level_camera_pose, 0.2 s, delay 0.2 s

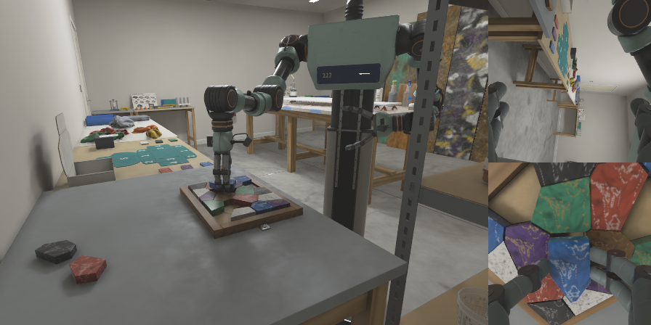R -63 267 770, 0 100 0, -13 0 -99, 39, tips 0 -28 145, 12 27 147, -12 28 147. L 387 167 1037, -88 15 46, -11 -99 10, 126, tips 0 75 145, 12 -74 147, -12 -74 147. Base. Camera 328, -1 27 96, 100 3 0
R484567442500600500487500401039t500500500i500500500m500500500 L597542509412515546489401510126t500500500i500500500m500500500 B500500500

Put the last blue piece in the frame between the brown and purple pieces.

R484568443500600500486500401024t500511497i500491498m500492498
